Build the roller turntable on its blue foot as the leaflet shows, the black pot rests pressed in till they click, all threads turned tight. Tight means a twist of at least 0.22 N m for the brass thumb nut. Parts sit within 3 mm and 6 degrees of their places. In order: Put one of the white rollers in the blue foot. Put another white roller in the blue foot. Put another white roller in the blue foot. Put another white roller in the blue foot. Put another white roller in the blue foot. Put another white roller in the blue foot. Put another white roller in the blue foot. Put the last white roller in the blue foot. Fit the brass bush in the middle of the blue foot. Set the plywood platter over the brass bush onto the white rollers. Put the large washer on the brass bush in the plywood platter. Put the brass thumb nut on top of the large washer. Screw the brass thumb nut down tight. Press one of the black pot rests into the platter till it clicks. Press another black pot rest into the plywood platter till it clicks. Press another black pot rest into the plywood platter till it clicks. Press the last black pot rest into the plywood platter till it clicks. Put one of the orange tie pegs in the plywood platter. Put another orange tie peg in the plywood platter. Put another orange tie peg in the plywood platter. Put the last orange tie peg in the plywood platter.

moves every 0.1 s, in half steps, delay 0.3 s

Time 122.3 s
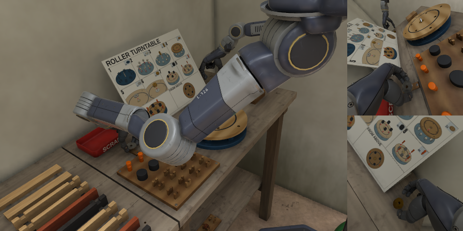C532 R531642555500600500405500531044t515517625i524576625m506576625r490541566l479539560e627579518 L451644441500600500450500413029t515477625i524433625m507433625r490459560l478460554e490588367

L555456514500492500500
L576476521500488500500
L594490529500486500500e528530480
L606496534500484500500e529532486
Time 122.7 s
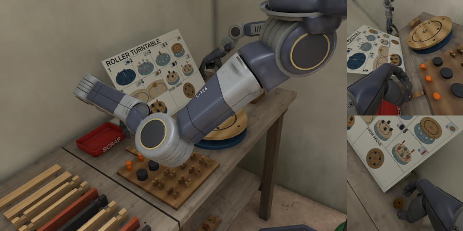C532 R531642555500600500405500531044t515517625i524576625m506576625r490541566l479539560e627579518 L458631443500600500452500412030t515477624i523433626m507433625r490459560l478460554e489587362

L612500535499484498500t500494499i500504499e533536493
L615500536501484498500t500493499e533536502
L615498536502484499500e531532506
L612498535500484500500r499499499
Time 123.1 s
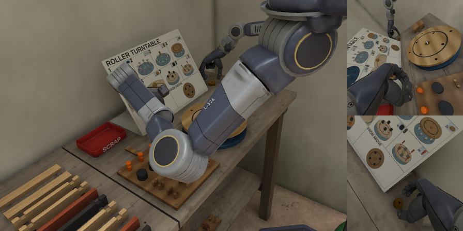C532 R531642555500600500405500531044t515517625i524576625m506576625r490541566l479539560e627579518 L477629449500600499462499408030t515477624i523433626m507433625r490459560l478460554e494592358

L603498531500486500500l500499499
L592498528500488500500
L578500523499490498500
L567500520501490498500t500495499i499503499l501500500
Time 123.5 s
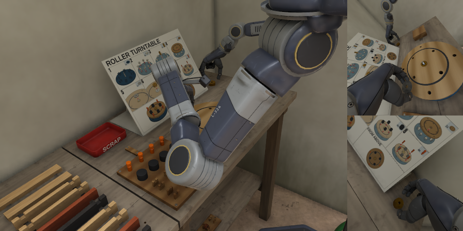C532 R531642555500600500405500531044t515517625i524576625m506576625r490541566l479539560e627579518 L502629457500600500473500404029t515477625i524433626m507433625r490458559l478460554e502600359

L554502515502492499500r500500501
L538504511500494500500l501501501
L522510505
L510516499e502502499
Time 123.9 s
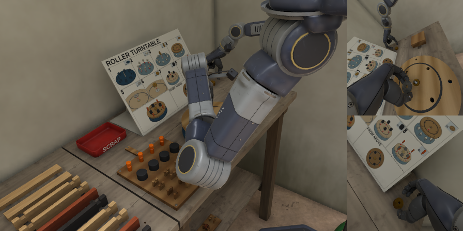C532 R531643555500600500405500531044t515517625i524576625m506576625r490541566l479539560e627579518 L520630463500600500481500402029t515477625i524433625m507433625r490458559l478459554e507605365

hold
hold
hold
hold
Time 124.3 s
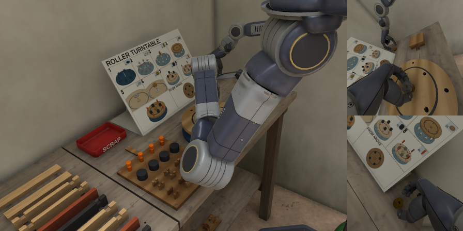C532 R531643555500600500405500531044t515517625i524576625m506576625r490541566l479539560e627579518 L523632464500600500483500402029t515477625i523434625m507433625r490458560l479460554e508606366

hold
L499500498
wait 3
L501500498
L502504499501500502500
L502510499
L501514498
L501514498
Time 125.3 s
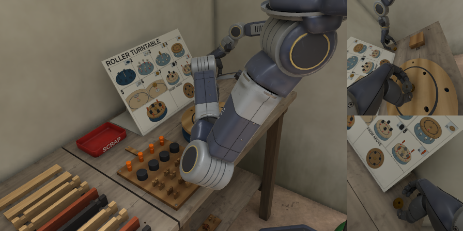C532 R531643555500600500405500531044t515517625i524576625m506576625r490541566l479539560e627579518 L523632464501600500483500402029t515477625i523434625m507433625r490458560l479460554e508606366

L501514498
hold
hold
hold
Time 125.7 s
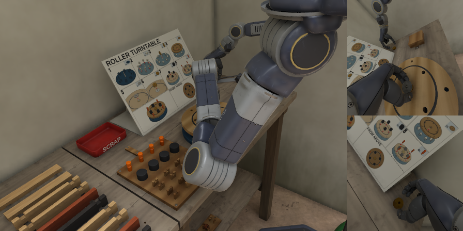C532 R531643555500600500405500531044t515517625i524576625m506576625r490541566l479539560e627579518 L523635464500600500483500402029t515477625i523434625m507433625r490458560l479460554e510607365

Lt500497500i500501500m500501500
Lt500501500i500501500m500501500
Lt500501500i500498500m500498500
Lt500503500i500497500m500497500
Lt500503500i500496500m500496500
Li500495500m500495500r500500501l500500501
Lt501500500r500500502l500500502
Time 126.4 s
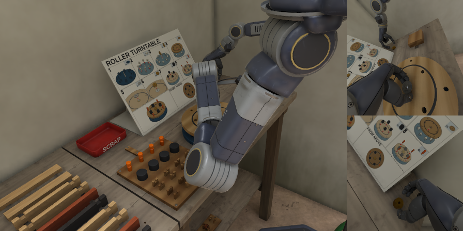C532 R531643555500600500405500531044t515517625i524576625m506576625r490541566l479539560e627579518 L523636464500600500483500402032t515479625i524432625m507432625r490458560l479460554e510607365

hold
Lt500499500r500500502l500500502
Lr500500502
R499508498 L499490498r500500502l500500502
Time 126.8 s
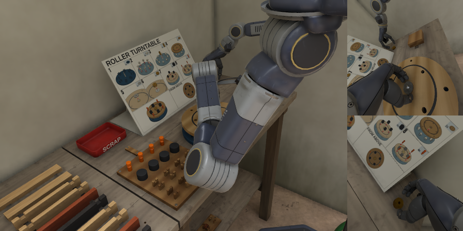C532 R531643555500600500405500531044t515517625i524576625m506576625r490541566l479539560e627579518 L523636464500600500483500402040t515481625i524427625m507427625r490458561l478460556e510607365

R499522498e491504498 L499474496r500500502
R499530498 L490466486500496500500t500501500i500498500m500498500
R501528498 L471470468500490500500r500501501
R501518496t500511500i500492500m500491500 L446482446500484500500l501501501
Rt500513500i500488500m500488500 L429492426500480500500r500501501
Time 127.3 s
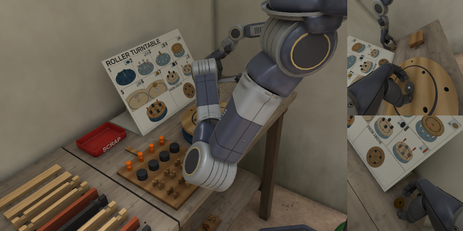C532 R531645555500600500405500531044t515517625i524576625m506576625r490541566l479539560e626580517 L523634464500600500483500402039t515481625i524427625m507426625r490458564l478460558e509607366

Rt500510499i500491500m500491500 L417498414500476500500e536500426
Rt501513497i499495499m500495498r500500499l500500499 L413500411500474500500e535494429
Rt503522493i499492497m500492496r500500497l500500497 L411500412500474500500
Rt504530489i498488496m499489495l501500497 L411500412498474501500
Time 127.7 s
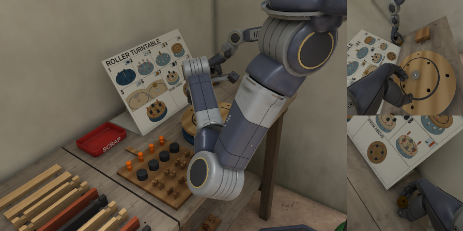C532 R531649555500600500405500531030t514524625i524569625m506569626r490541566l479539560e625582516 L512629453500600500494500400042t515481625i524425625m507424625r490459565l479461559e513607356

Rt503528490i498487496r500500497l501501497 L413500411498474501500
Ri498485495m499487495r500500497l501501497 L413500411500474500500
L413500413500474500500
Rr500500497l500500498 L414498415500474500500e505482472
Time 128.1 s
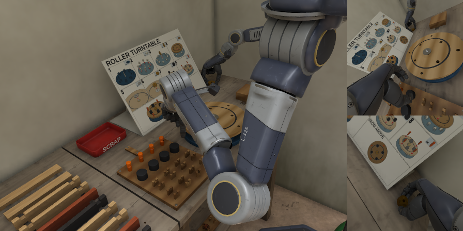C532 R531649555500600500405500531024t515528624i524568625m506567625r490541563l479539557e625582516 L492629434500600500514500401042t515481625i524425625m507424625r490460566l479461560e522606341

L424510423498476501500
Ri498485496m500488495r500501497l500500498 L443528441498482501500
L465536462500488500500
L485536483
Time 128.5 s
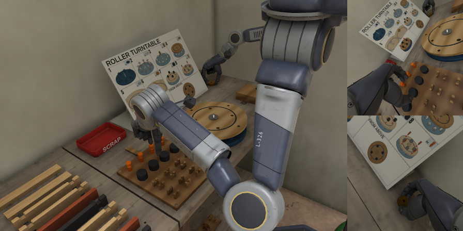C532 R531649555500600500405500531024t514528624i524568625m505566625r490541560l479540554e625582516 L472629415500600501534501406042t515481625i524425625m507424625r490460566l479461560e526603334

Rr499501498l500501499 L497526497
hold
hold
Rr500501499l500501499
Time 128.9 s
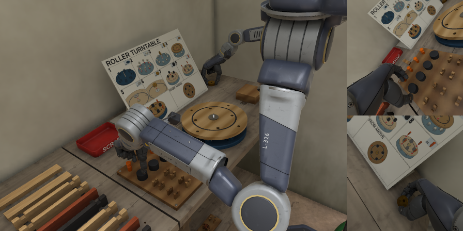C532 R531649555500600500405500531024t514528624i523568625m505566625r490541557l479540552e625582516 L463637406500600500542500409042t515481625i524425625m507424625r490460566l479461560e530604333

L502500499
hold
hold
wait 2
R502482499
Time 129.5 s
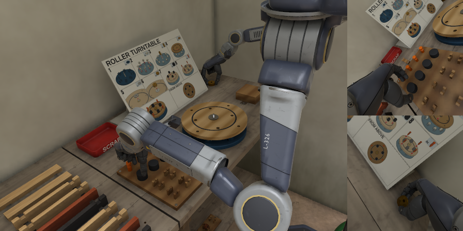C532 R531649555500600500405500531024t514528624i523568625m505566625r490543556l478542551e625582516 L463638406500600500542500409042t515481625i524425625m507424625r490460566l479461560e530605334

R501460498 L502500499
R500432494
R500416485500496500500e517464516 L504498499
R498426469500474500500e510468514
R497450449500448500500e500484508
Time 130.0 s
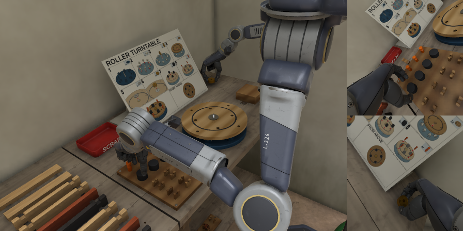C532 R531641555500600500405500531024t514528624i523568625m505566625r490543556l478542551e627579518 L463638406500600500542500409042t515481625i524425625m507424625r490460566l479461560e530605334

R495474433500430500500e490500501
R492490422498420501500e473504501
R492496413498416501500e461506500
R493496411500414500500e452502500
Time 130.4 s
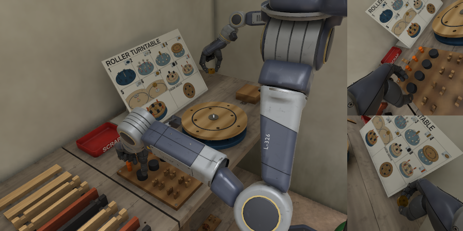C532 R531630547500600501400500504024t514528624i523568625m505566625r490543556l478542551e629574520 L463638406500600500542500409042t515481625i524425625m507424625r490460566l479461560e530605334

R493496411500414500500e443496503
R491498411500414500500e436492500
R491498411500416500500e429490498
R494496413500416500500e424486495
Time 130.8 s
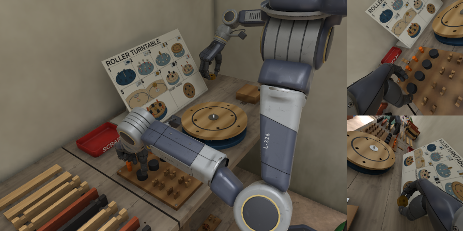C532 R528629525500600500423500436024t514528624i523568625m505566625r490543556l478542551e619575520 L463638406500600500542500409042t515481625i524425625m507424625r490460566l479461560e530605334

R494496413499416498500e419482490
R494498413499416498500e415484483
R493498411500416500500e415484477
R494496413500416500500
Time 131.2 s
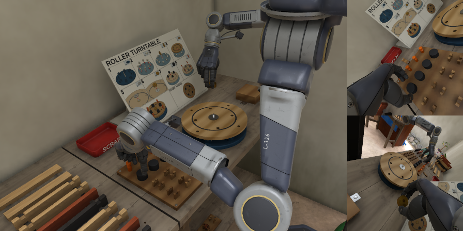C532 R526629506500600500478500403024t514528624i523568625m505566625r490543556l478542551e603572519 L463638406500600500542500409042t515481625i524425625m507424625r490460566l479461560e530605334

R494496413500416500500
R494498413500416500500
R494498415500416500500e416482448
R495498417500420500500e423480444
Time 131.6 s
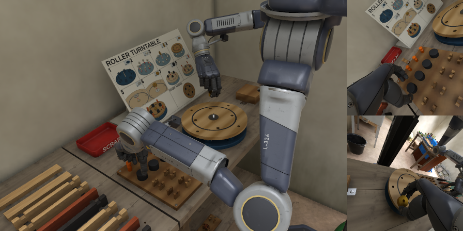C532 R525628489500600500534500406024t514528624i523568625m505566625r490543556l478542551e589570515 L463638406500600500542500409042t515481625i524425625m507424625r490460566l479461560e530605334

R496498429500432500500t502527491i498484495m501489496e436486446
R498500447500448500500e453488456
R500506469500468500500e471498468
R500514485498486501500e487506481 L502498501
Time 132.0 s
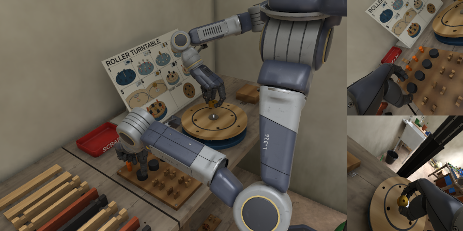C532 R523628470500600500583500444024t514528624i523568625m505566625r490543556l478542551e572566503 L463638406500600500542500409042t515481625i524425625m507424625r490460566l479461560e530605334

R503512495498496501500
hold
hold
hold
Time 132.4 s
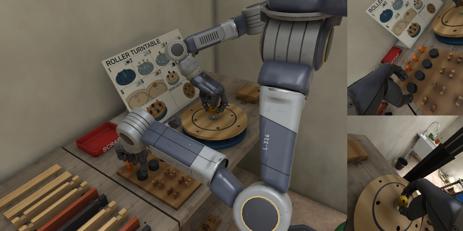C532 R522631464500600500593500463024t513528624i524567625m507566625r490543556l478542551e565566496 L463638406500600500542500409042t515481625i524425625m507424625r490460566l479461560e530605334

hold
hold
Rt504527490i498485495
R504498501
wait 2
R502498501
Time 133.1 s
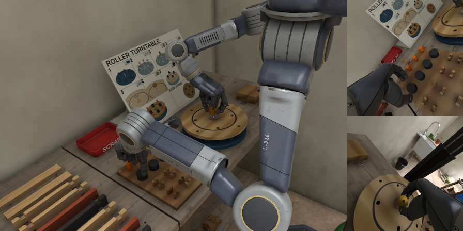C532 R522631464500600500593500463024t513528624i524567625m507566625r490543556l478542551e565566496 L463638406500600500542500409042t515481625i524425625m507424625r490460566l479461560e530605334

hold
R502500499t505527490m499488495
R503502497
R503508497
R502512499
R502512499
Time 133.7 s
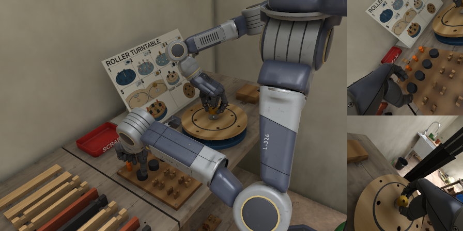C532 R522631464500600500593500463024t514528624i524567625m507566625r490543556l478542551e565566496 L463638406500600500542500409042t515481625i524425625m507424625r490460566l479461560e530605334

R504512499
hold
hold
hold
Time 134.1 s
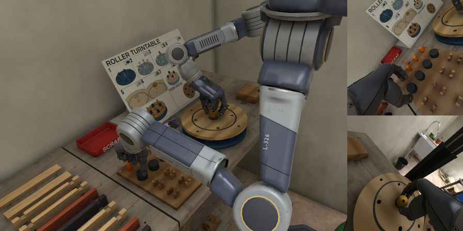C532 R522633464500600500593500463024t514528624i524567625m506566625r490543556l478542551e565567496 L463638406500600500542500409042t515481625i524425625m507424625r490460566l479461560e530605334

R502498501500526500500
R502498501500556500500
R502500501500584500500e553522544
R503500503501604502500
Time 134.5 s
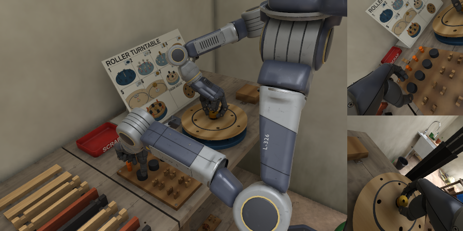C532 R522634464500600500592500460024t514528624i524567625m506566625r490543556l478542551e565568495 L463638406500600500542500409042t515481625i524425625m507424625r490460566l479461560e530605334

R505500503501610502500e591536557
R505500503500612500500
R505500503500614500500e608538540
R505500503501612502500
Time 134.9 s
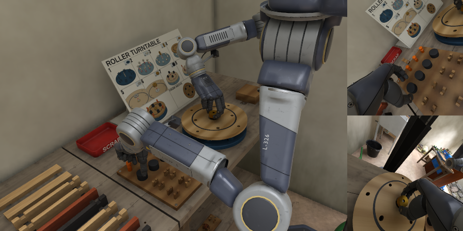C532 R522634464500600501546501411024t514528624i524567625m506566625r490543556l478542551e576573504 L463638406500600500542500409042t515481625i524425625m507424625r490460566l479461560e530605334

R504500501501606502500t506527490e596526518
R504500501501598502500
R504500501501592502500
R504500501500590500500
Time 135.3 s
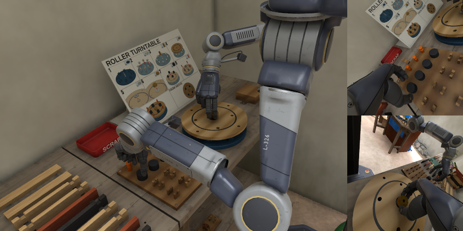C532 R523634464500600501464501407024t513528624i524567625m506567625r490543556l478542551e599581513 L463638406500600500542500409042t515481625i524425625m507424625r490460566l479461560e530605334

R506500498500588500500
R506500498500592500500
R504500499500596500500
R503500497502602499500
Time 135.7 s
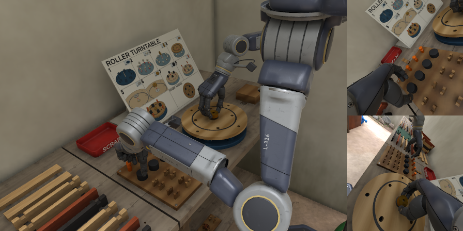C532 R523634464500600500412500453024t515528624i524568625m506567625r490543556l478542551e613586513 L463638406500600500542500409042t515481625i524425625m507424625r490460566l479461560e530605334

R501500498502610499500
R501500498502614499500e432548421
R501498498502614499500
R501498498502584499500
